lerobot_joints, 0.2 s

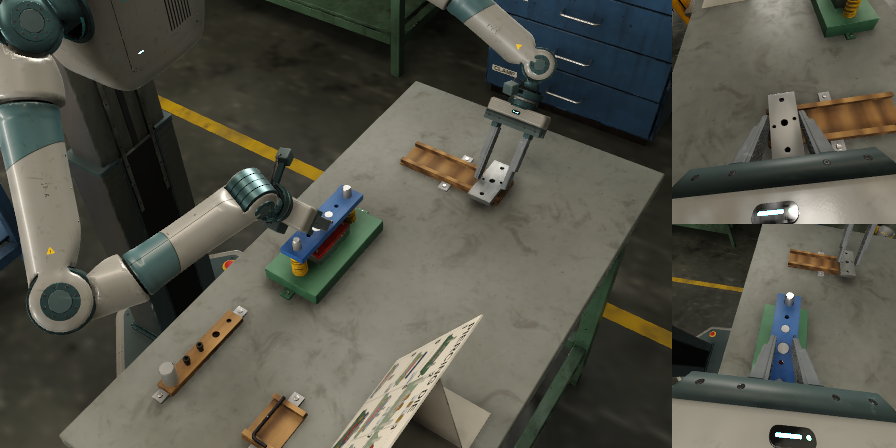R joints 36 37 -62 120 -118 66 -20, 451 -15 118, 2 60 -80, 100 -4 0, 28. L joints 60 41 -85 44 -51 69 -108, 667 345 33, -3 -64 -77, -100 4 0, 54. Torso joints 897. Base. Camera 1090 -808 1214, -40 54 -74, 84 55 -6
{"right_j1.pos": 36.4, "right_j2.pos": 36.9, "right_j3.pos": -62.2, "right_j4.pos": 120.3, "right_j5.pos": -117.7, "right_j6.pos": 66.0, "right_j7.pos": -20.4, "right_grip.pos": 22, "left_j1.pos": 59.7, "left_j2.pos": 40.8, "left_j3.pos": -85.5, "left_j4.pos": 43.9, "left_j5.pos": -51.5, "left_j6.pos": 68.9, "left_j7.pos": -107.8, "left_grip.pos": 42, "t1.pos": 896.6, "forward.pos": 0.0, "left.pos": 0.0, "turn_left.pos": 0.0}

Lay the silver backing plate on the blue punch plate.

{"right_j1.pos": 37.7, "right_j2.pos": 37.8, "right_j3.pos": -61.7, "right_j4.pos": 122.5, "right_j5.pos": -116.9, "right_j6.pos": 67.4, "right_j7.pos": -20.0, "right_grip.pos": 27, "left_j1.pos": 60.8, "left_j2.pos": 43.5, "left_j3.pos": -86.2, "left_j4.pos": 50.6, "left_j5.pos": -52.1, "left_j6.pos": 66.8, "left_j7.pos": -103.9, "left_grip.pos": 34, "t1.pos": 896.6, "forward.pos": 0.0, "left.pos": 0.1, "turn_left.pos": 0.0}
